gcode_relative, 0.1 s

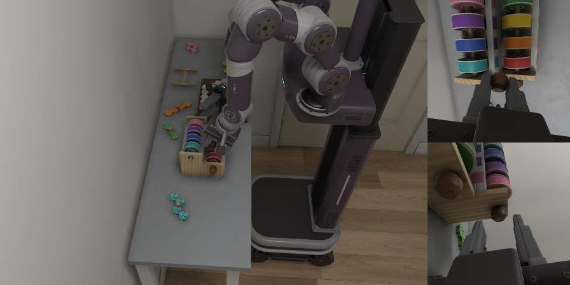R 418 27 97, 59 81 5, -8 0 100, 40. L 371 238 155, 33 -22 -92, -90 24 -37, 23. Base. Camera 310 1069 1106, 5 -66 -75, -100 -7 0

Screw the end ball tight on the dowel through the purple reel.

T1 G91 G1 X-0.1 Y0.4 Z0.0
T2 G91 G1 X8.3 Y5.6 Z3.6 A-5.7 B0.2 C-0.5 S0.4
